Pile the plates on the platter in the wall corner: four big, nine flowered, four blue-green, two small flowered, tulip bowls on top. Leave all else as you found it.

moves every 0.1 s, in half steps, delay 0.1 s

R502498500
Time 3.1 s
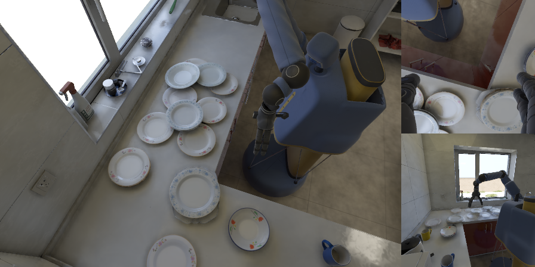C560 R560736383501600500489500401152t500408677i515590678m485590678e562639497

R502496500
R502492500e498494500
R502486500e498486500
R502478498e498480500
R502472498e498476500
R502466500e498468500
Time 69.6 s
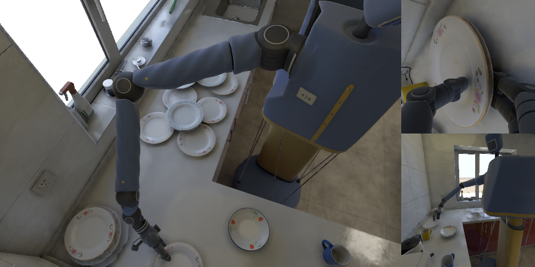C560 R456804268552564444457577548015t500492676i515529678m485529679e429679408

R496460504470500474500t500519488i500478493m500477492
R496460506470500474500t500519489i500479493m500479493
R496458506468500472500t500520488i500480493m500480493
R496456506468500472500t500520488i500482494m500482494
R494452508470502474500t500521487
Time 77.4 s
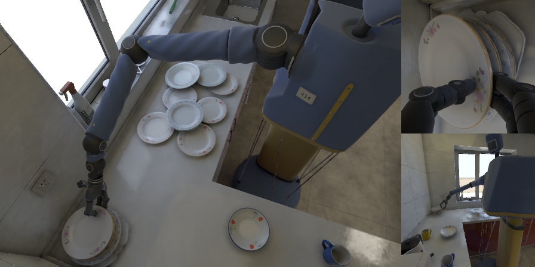C560 R374787310481579441524562575002t500501669i515526679m485526679e429675455

Rm500474489
hold
Rt500509496i500475489
hold
Rt500509497
hold
Rt500508497
Ri500475489m500474489
hold
Rt500507498i500478491m500477491
R506496496510500496500t500503499i500491497m500490497
R508496494522500494500t500499500i500501500m500501500
R506496492530500492500t500498501i500502500m500502500
R504496496532500490500t500496501i500502499m500502499
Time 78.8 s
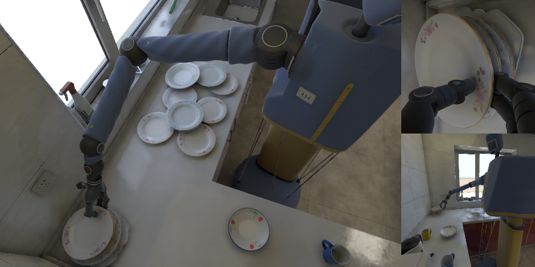C560 R374787309483583447525556579004t500501669i515527680m485528680e428675450

R504496498532502490500t500495501i500502499m500502499
R500496494530502490500t500477505i500507499m500507499
R500496494526500492500t500466506i500516498m500516498
R502496498524500494500t500456505i500521498m500521498
R506500510528500492500t500476502i500521498m500520497
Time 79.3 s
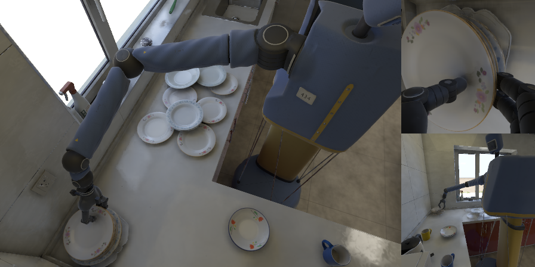C560 R374787308491595469529533590032t500480674i515535678m485535679e426673431

R510506520534500490500t500491501i500518499m500516498
R512506526530500492500t500502501i500515500m500513500
R512502526520500494500i500503501m500497502
R508478522504500500500i500491501m500489502
R506452510490500504500i500486501m500486501
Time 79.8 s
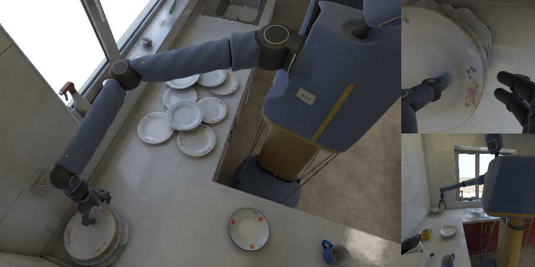C560 R376789314498600492530509595074t500458677i515556677m485553677e427670417

R504448506488500504500i500487501m500490500
R506462502490500502500
R506480500494500502500
hold
Ri500499500
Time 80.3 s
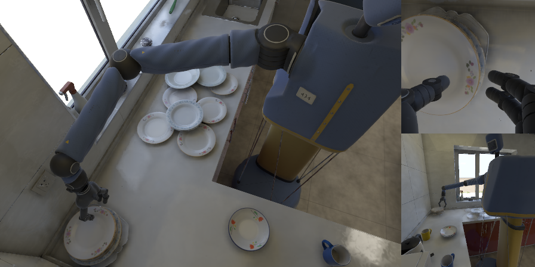C560 R377780315495598483530517594061t500458677i515541678m485541678e426667425

hold
hold
hold
hold
R502496502
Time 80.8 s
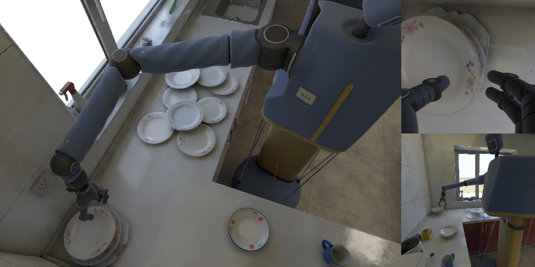C560 R376780315495598483530518594061t500458677i515541678m485541678e426667426

hold
hold
hold
R524484500492500502500t500507500i500493500m500494500
R548472498482500506500t500512500i500488500m500488500
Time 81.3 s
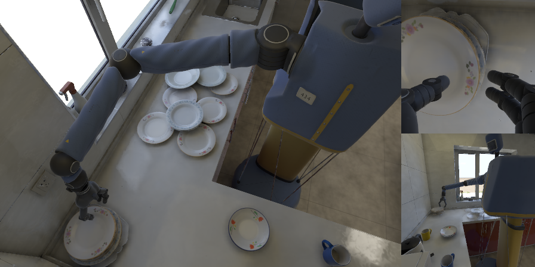C560 R377780315495598483530518594060t500458677i515541678m485541678e426667426

R574466500472500510500t500513500i500488500m500488500e504500602
R596466498462500512500t500506500i500495500m500490500e512502628
R610476496454500514500t500504500i500495500m500496500e520510638
R618494496452498514500t500503499i500498500m500499500e526516628
R614512498452498512500t500508498i500494499m500497499e528518608
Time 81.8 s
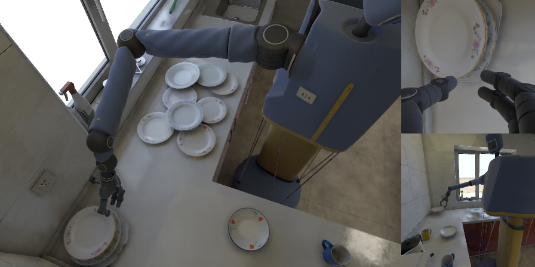C560 R403773313483585450525553581034t500471677i515528678m485528678e430668461

R606524500454498512500t500502499i500499499m500499500e526518588
R590530502460498510500t500499500i500499500m500499500
R568528504470498508500t500497501
R540520504482500504500
R518508502490500502500
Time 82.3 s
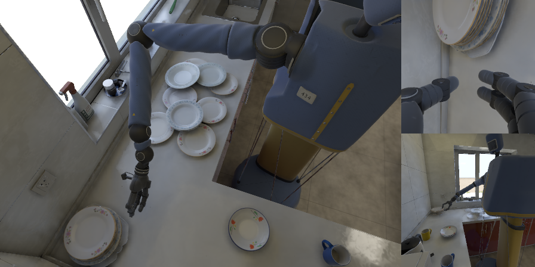C560 R422779313477566429520575563031t500473676i515526678m485526678e434672474

hold
hold
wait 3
R504498500
hold
hold
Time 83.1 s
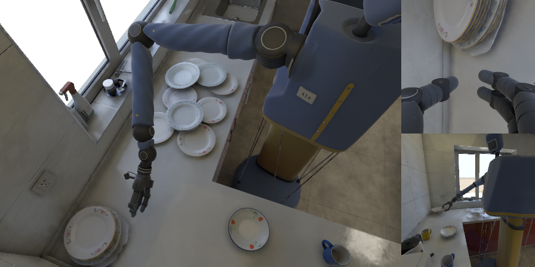C560 R423780313477564427520577561031t500472677i515526678m485526678e434673475

hold
R502496500 B498502497
B493507488
B487513477
B482520466
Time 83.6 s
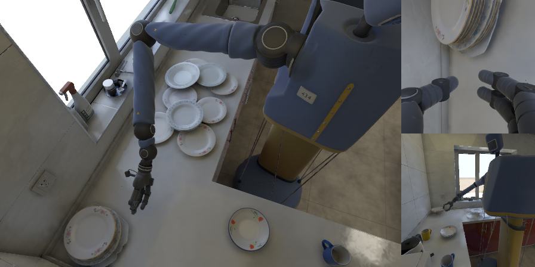C560 R423780318475564428521577561031t500472677i515526678m485526678e437673478

B476526456
B471531447
B467536440
B464541433
B461544427
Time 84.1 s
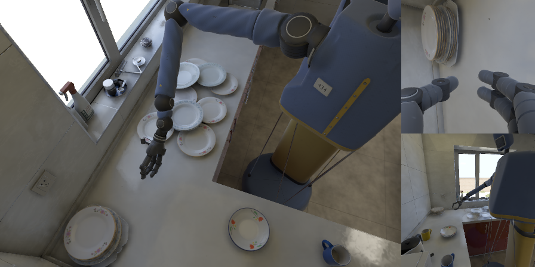C560 R433780367460564435534577555031t500472677i515526678m485526678e483673521

B459546423
B458548421
B458548421
B459547422
B461545425
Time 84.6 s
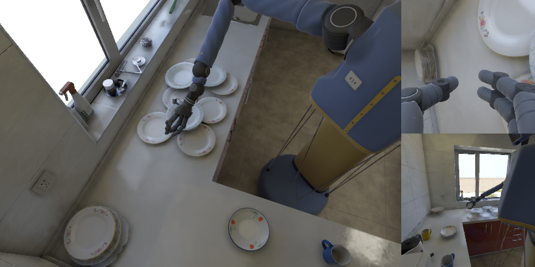C560 R459779421444564447547577544031t500472677i515526678m485526678e540673553

B462543429
B465539436
B469534443
B474529452
B479523462
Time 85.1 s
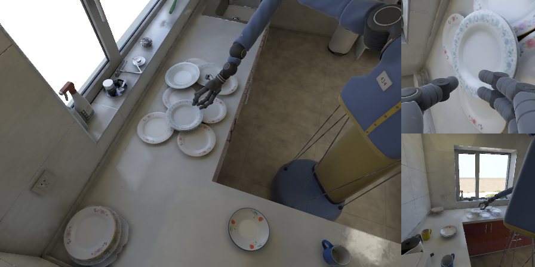C560 R497779465432564463556577530031t500472677i515526678m485526678e617673573

B485516471
B491510482
hold
hold
hold
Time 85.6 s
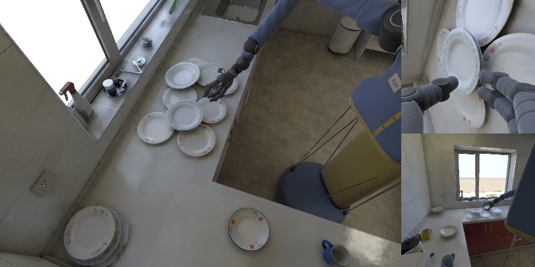C560 R506780474430564468558577527031t500473677i515526678m485526678e633673575

hold
hold
hold
hold
hold
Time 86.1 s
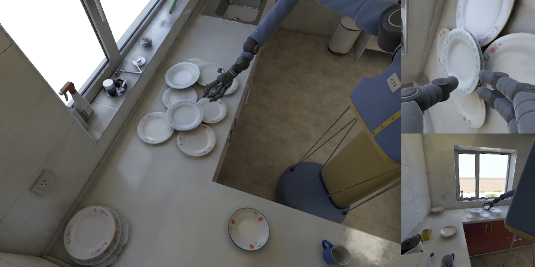C560 R506780474430564468558577527031t500473677i515526678m485526678e633673575

R500500498
R492516492
R482536484
R470560476
R466574476
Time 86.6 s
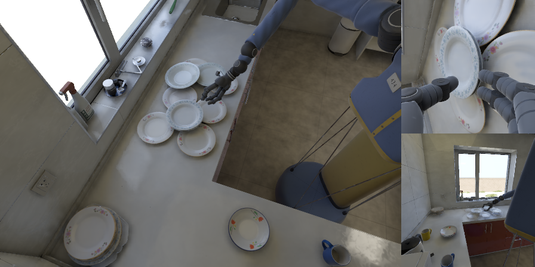C560 R502788471431564467558577527031t500473677i515526678m485526678e627678571

R474566480
R486546490
R496518496
R502502498
hold
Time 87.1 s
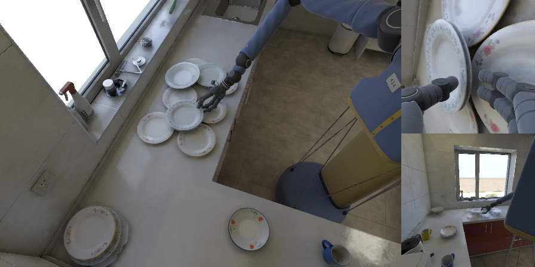C560 R497799468430564468558577527031t500473677i515526678m485526678e621685567

hold
R486500490t500504500i500496500m500497500
R472502484t500505500i500495500m500496500
R468502484t500505500i500495500
R476502488t500505500i500495500m500496500e476504484
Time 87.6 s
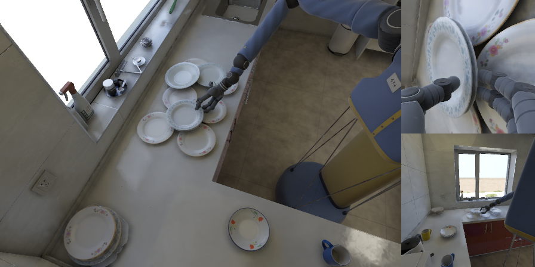C560 R492800466431564467558577527023t500477676i515522678m485523678e618687564

R488500492t500505500i500499500m500496500
Rt500505500i500501500m500496500
R502496498t500505500m500501500
R502496498t500505500
R504498498t500505500i500499500
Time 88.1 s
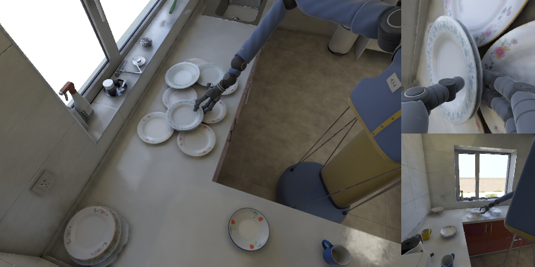C560 R490800465430564468558577527016t500484676i515523679m485523678e615687563

R504498500t500505500
R504498500t500505500
Rt500502499i500497499m500498500
Rt500510495i500491497m500492498
Rt500519490i500484494m500485495
Rt500525485i500479491m500480492
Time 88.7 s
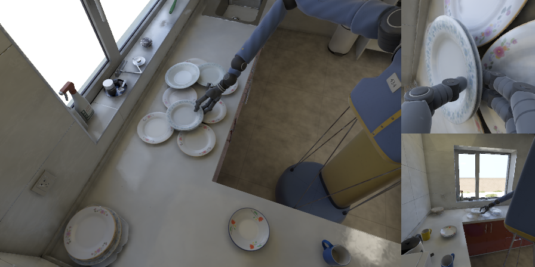C560 R491801465430564468558577527009t500489676i515520678m485521678e616687563

Rt500524486i500480492
Rt500522488i500480492m500481493
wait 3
Ri500480492
Rm500481492
hold
hold
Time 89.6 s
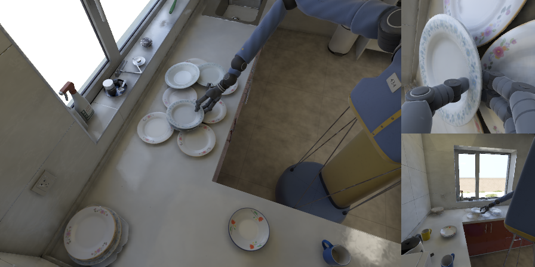C560 R491801465430564468558577527004t500492674i515519677m485519677e616687563

hold
Rt500521489
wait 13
Rm500480492
Rt500520489
R504494500
R504492500i500480492
R506488498498500506500
R506482498494500512500
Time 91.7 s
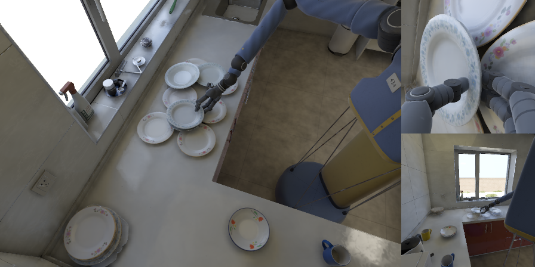C560 R491800465429563467557578527004t500492675i515518677m485518677e616687563

R506476500492500516500i500480492m500481492
R506472502492500520500t500521489
R506468500490500522500
R506462500490500524500t500523488i500481493m500484494
R506460500490500524500t500524487i500482493
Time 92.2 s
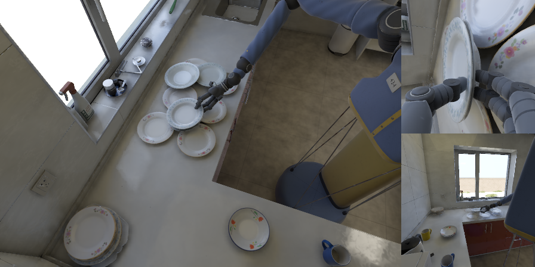C560 R492794465420548463543588520006t500489677i515518676m485516676e622689566

R506456500490500524500t500526485m500485494
R506454500488500526500
R506456500488500526500t500524486i500479492m500482493
R508456500488500526500m500481492
R510450500488500526500i500478491
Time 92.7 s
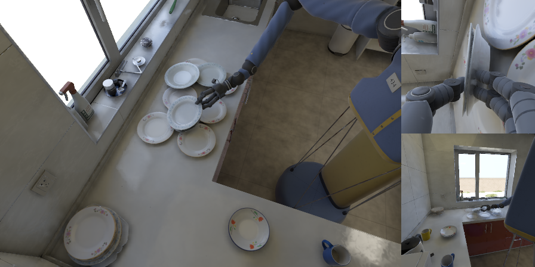C560 R493783466413529460526596512008t500489677i515520678m485519677e625691567

R514434500490500522500
R516424494492500518500
R508438468494498514500i500479492e494498498
R494464436496494508500t500525486
R478486406496494504500
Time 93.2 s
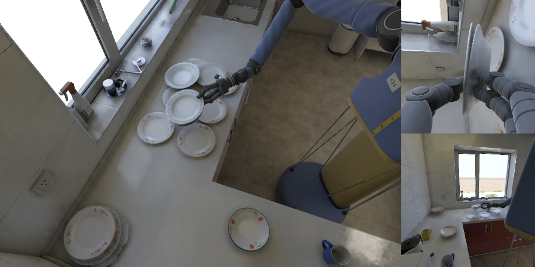C560 R495769462411518458516598508008t500489677i515519677m485519676e628689569

R470498394498494502500m500482493
R470502388500492502500t500525485
R474500390500492500500i500480493e438532448
R480498388500494500500
R482498388500494500500
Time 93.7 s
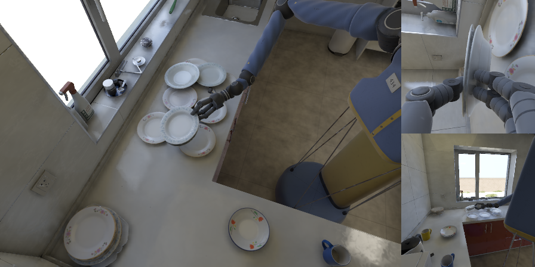C560 R486771430415522452519598511008t500489677i515519677m485519676e610699555

R484502386500492500500
R484502388500492500500e444532438
R488500386498494500500t500526485e444530434
R490498386498494500500e448530432
R494500386500494500500e452532430
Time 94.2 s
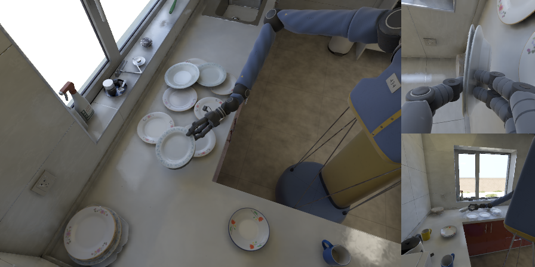C560 R481773399419526447522597514008t500489677i515519677m485519676e594706538

R496500386500492502500e454532428
R498500388500492502500e456528428
R500500394500494500500e458524428
R500498416500496500500
R502496444
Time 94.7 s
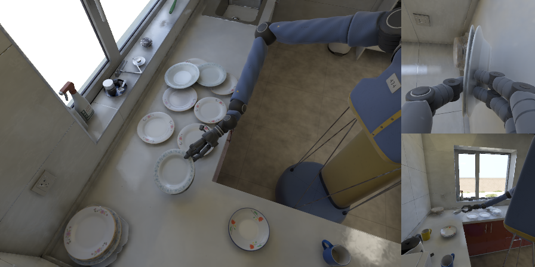C560 R480775371423529443523596518008t500489677i515519677m485519676e582712519

R502492474
R504492494496498504500
Ri500481493
hold
Rt500526484
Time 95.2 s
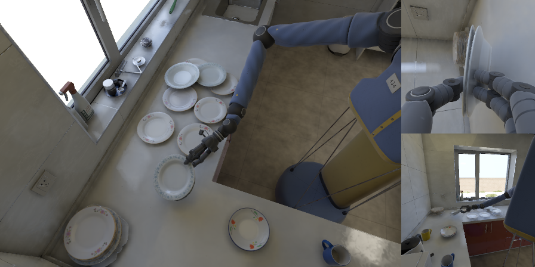C560 R480775368424529443524596518008t500489677i515519677m485519676e581712517

hold
R502494498
R492502490
R480516480
R474530476m500482494
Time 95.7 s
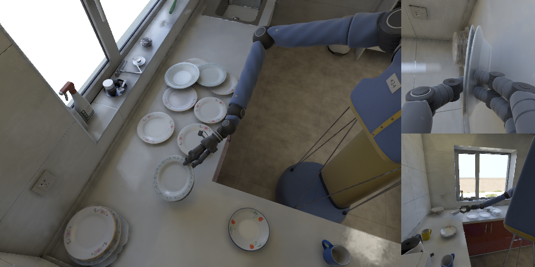C560 R477777366424529442523596518008t500489677i515519677m485519676e580714514

R478542480498502502500
R490544492502502498500
R506540502506500494500
R514536508508500488500
R516536508512500482500
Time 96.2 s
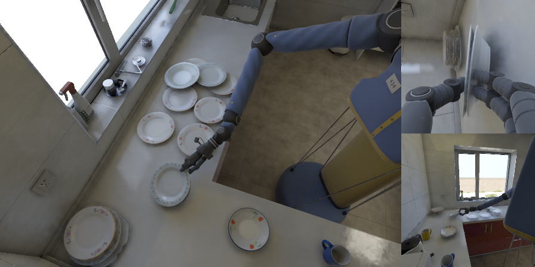C560 R475789364425535444528594521006t500491676i515519677m485519677e579717509

R516538508516500478500t500523487i500480493m500481493
R514540506520500476500e480474488
R512542506520500474500t500521488
R510540506520500472500i500479492m500480492
R510534504518500476500t500518490i500478491m500478491
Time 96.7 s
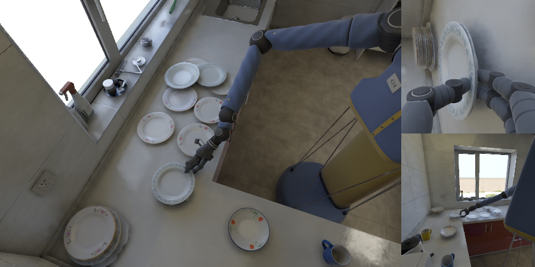C560 R478800366435558451547581535003t500495673i515520678m485521678e575712507

R508522504516500482500t500517491i500477490m500477490
R508514504510500488500t500516492i500476490
Rm500476489
Rt500515493i500475489
hold
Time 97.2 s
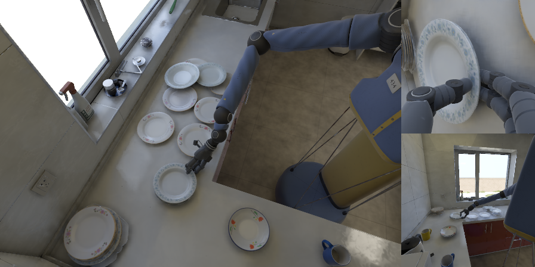C560 R479805367442568456555573541003t500496672i515521679m485521679e572710503

hold
Rm500475489
Rt500514493
hold
Rm500475488
Rt500514494
hold
Ri500475488
Rt500514494
hold
Rt500513494
Rt500513495m500475488
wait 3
Rt500513495
Rt500512495
Rm500474487
hold
Rt500512496i500474487
hold
Rt500511496
hold
hold
Rt500511496
Rt500509497i500478490m500478490
R500498498t500504499i500490496m500490496
R500496496t500499500i500501500m500501500
R502496498t500498500i500502500m500502500
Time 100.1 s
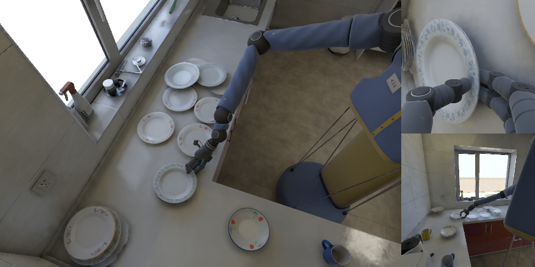C560 R479805367442569456555573541004t500494673i515521679m485522679e572710503

R504496500t500496500i500502499m500502499
R514498508t500497500i500502499m500502499
R524498516t500486501i500506499m500506499
R532490522t500483502i500505499
R536476524t500483502i500501500m500501500
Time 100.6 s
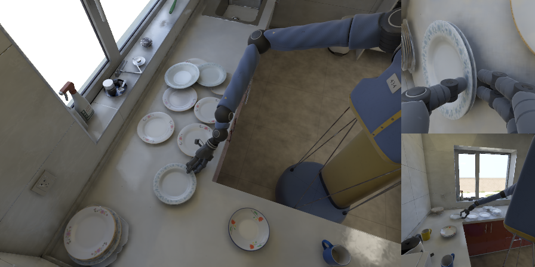C560 R483805370442569457555572541022t500483674i515527678m485528678e574709507

R534454532t500492502i500497500m500496500
R530438540502502498500t500499501
R508446562502506498500
R484468584502508496500t500502500
R470486602504510494500e518466550
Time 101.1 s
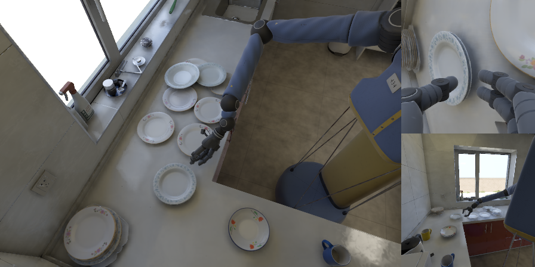C560 R488794380442570459557572541031t500472677i515525678m485525678e577703518

R464490608504510494500t500501500
R462492612504512494500
R466494614504512494500
R470494614504512494500
R472494612504512494500
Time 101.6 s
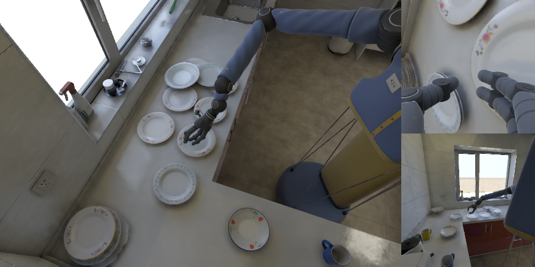C560 R479792410442574466564567537029t500474676i515525678m485525678e584695531

R474494612504512494500e524474538
R476494616504512494500e524476536
R478492614504512494500e526478536
R480494612504510494500e524480532
R484494588502508496500e520488524
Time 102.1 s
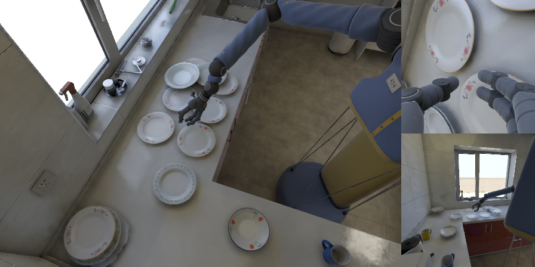C560 R471791445443579476572562531029t500474676i515525678m485525678e592688544

R490496558502506498500e512494514
R498496530502504498500
R500496508
hold
hold
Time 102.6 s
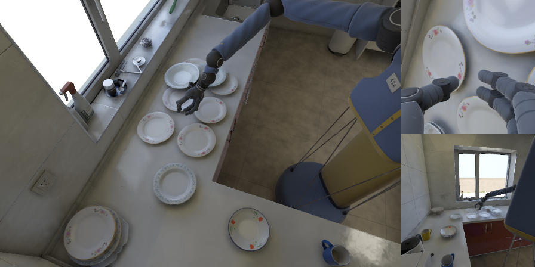C560 R469791457444580478575560529029t500474676i515525678m485525678e594686547

hold
hold
R504496498
hold
hold
R498512498t500502500i500497500m500498500
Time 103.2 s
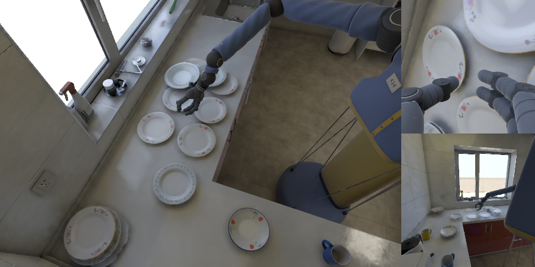C560 R469791457444580479575560529029t500474676i515525678m485525678e594686547

R494532496t500503499i500497499
R490552492t500511496i500491497m500491497
R488560492t500502499i500498499m500498499
R490548494t500509497i500492498m500492498
R490530494t500497503i500502502m500501502
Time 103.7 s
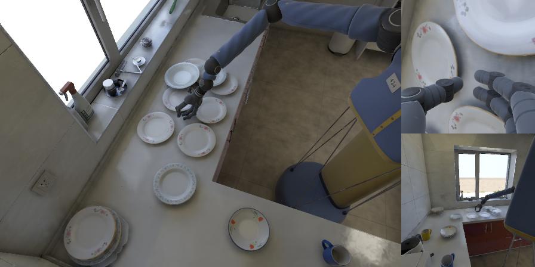C560 R466804455445580478575560529017t500480674i515519676m485519676e592692542

R460518484t500502500i500498500m500498500
R428516470t500495502i500503501m500503501
R406510460i500502501m500502501e436518414
R402500460e434512408
R418496466t500499501i500503501e446510418
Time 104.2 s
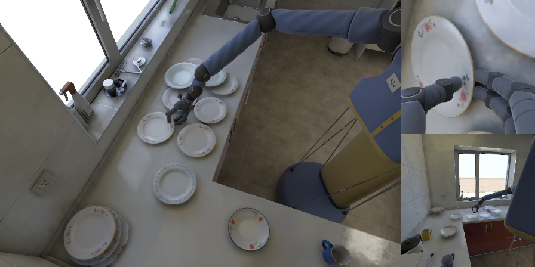C560 R446809448445580478575560529018t500478676i515518677m485519677e579697525

R440498474i500503501m500503501
R460498484i500503501
R478498490
hold
R500500496i500502501m500502501
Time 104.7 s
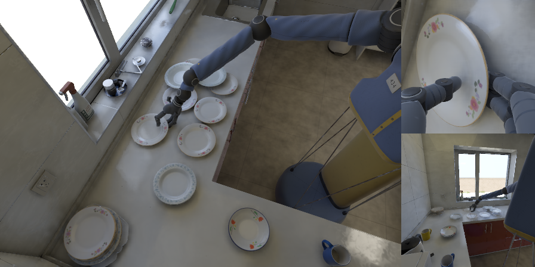C560 R436808444444580479575560529020t500478677i515520678m485520678e573697515

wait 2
R502498498t500504500
Rt500505500m500501500
R504500498t500505500i500501500
R506500498t500505500
R508500500t500505500
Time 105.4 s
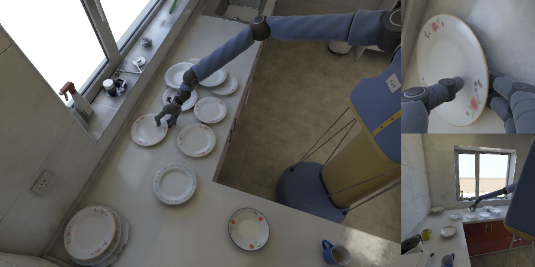C560 R436808444444580479575560529014t500483677i515520678m485520678e573697515

R510498500498500504500t500505500
R512492502494500516500t500505500
R512486502490500528500t500505500
R512478504486500538500t500502499i500499500m500499500
R512474504482500544500t500509495i500491497m500491497
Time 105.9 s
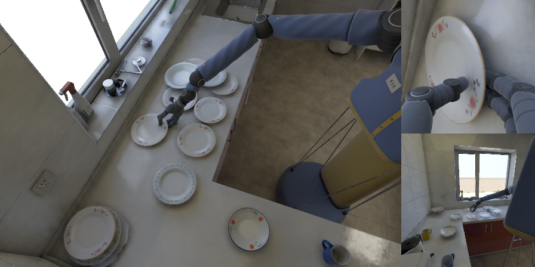C560 R437806445431568474563573524009t500491676i515522678m485522678e581702524

R514470504482500548500t500517490i500483494m500483494
R514468502482500548500t500522487i500479492m500480492
R514466502482500548500t500518489i500483493
R516462504482500546500t500519489i500483493m500483493
R520444506484500540500t500520489
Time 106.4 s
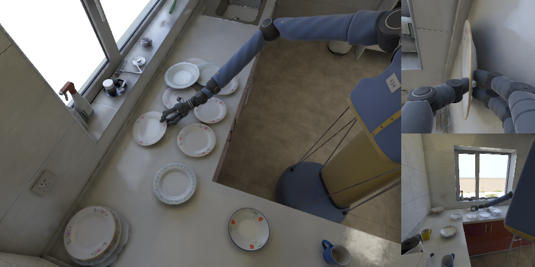C560 R440798445411531466529595511000t500494674i515516676m485516676e593714532

R522426510488498532500t500521488
R534416522492496522500i500484494e526484536
R550420536496492514500
R564426552498488508500
R576436562498486504500
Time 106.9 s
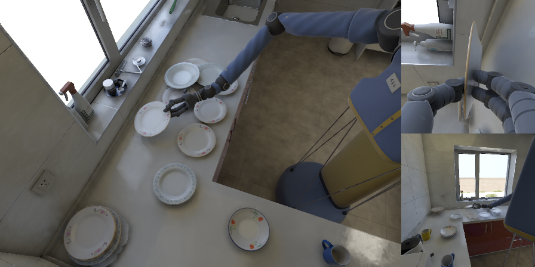C560 R449781452409516462514599507000t500493675i515516676m485516676e600710541

R578442568498484502500
R574446564498484502500
R558456548498486504500
R540468530498490504500t500523486m500484494
R520482514
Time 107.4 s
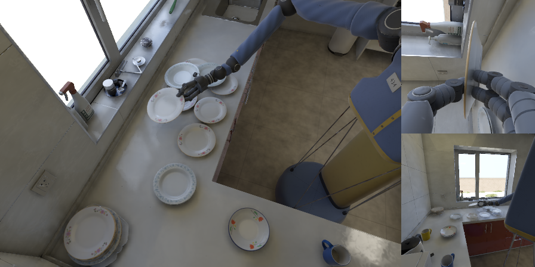C560 R467768467414515451513599508000t500493675i515516676m485516676e616695561

hold
hold
hold
hold
R504494498498500504500
